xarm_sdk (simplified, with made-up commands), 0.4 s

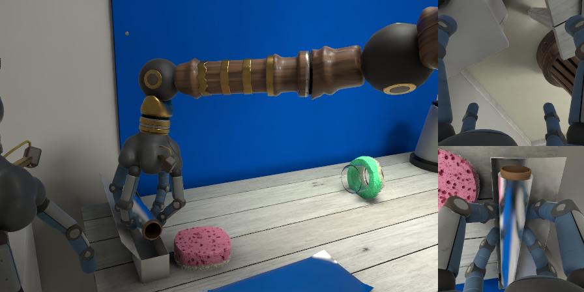R 800 -107 85, -2 18 -98, 88 47 7, 45, tips 0 -32 177, 33 6 176, 4 33 177, -32 -4 177. L 653 178 141, 0 0 -100, 0 -100 0, 195, tips 0 110 179, 110 0 179, 0 -110 179, -110 0 179. Camera 223 224 455, 70 -65 -31, -67 -74 3
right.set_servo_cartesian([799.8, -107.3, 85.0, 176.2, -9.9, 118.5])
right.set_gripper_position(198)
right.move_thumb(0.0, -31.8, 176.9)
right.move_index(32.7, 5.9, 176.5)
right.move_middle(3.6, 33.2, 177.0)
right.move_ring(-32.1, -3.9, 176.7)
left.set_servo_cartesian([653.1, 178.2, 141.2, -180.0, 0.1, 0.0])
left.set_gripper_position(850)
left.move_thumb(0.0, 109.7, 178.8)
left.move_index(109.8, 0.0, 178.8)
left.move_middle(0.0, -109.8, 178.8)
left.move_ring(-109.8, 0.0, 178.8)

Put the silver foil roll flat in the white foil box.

right.set_servo_cartesian([801.9, -108.3, 73.3, 176.0, -9.8, 118.5])
right.set_gripper_position(131)
right.move_thumb(2.0, -15.8, 168.9)
right.move_index(11.0, -15.0, 164.5)
right.move_middle(-15.0, 11.0, 164.0)
right.move_ring(-10.8, 14.9, 164.6)
left.set_servo_cartesian([652.8, 178.4, 141.3, -180.0, 0.1, 0.0])
